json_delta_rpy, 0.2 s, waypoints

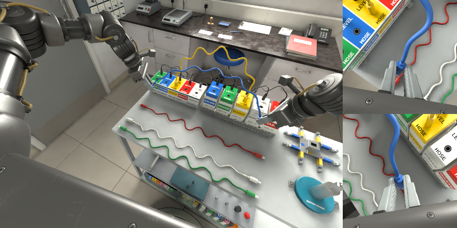R 529 -179 180, 24 34 -91, 82 -57 0, 14. L 613 291 139, 10 -40 -91, -97 -26 0, 14. Base. Camera 122 23 610, 60 20 -78, 32 -95 0

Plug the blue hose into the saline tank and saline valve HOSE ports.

{"right": {"position": {"x": 35.1, "y": 42.1, "z": 21.1}, "rotation": {"roll": 10.1, "pitch": -6.7, "yaw": -10.8}, "grip": 0.00}, "left": {"position": {"x": 25.0, "y": -8.3, "z": 13.6}, "rotation": {"roll": -11.6, "pitch": -3.4, "yaw": 10.5}, "grip": 0.00}, "base": {"forward": 0.1, "left": 0.0, "turn_left": 0.0}}
